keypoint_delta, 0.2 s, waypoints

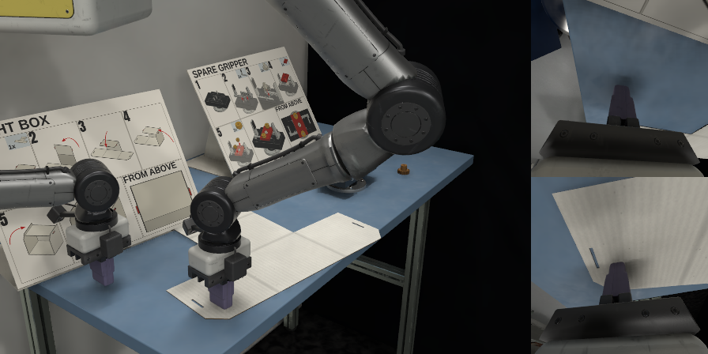R -76 570 853, -1 100 -1, 70 1 71, 0. L -288 558 907, -1 100 1, 66 0 75, 0. Base. Camera 584, 0 38 93, 100 0 0

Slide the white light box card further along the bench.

R512506507503500499503500500 L501500500503500503497500496 B500500500
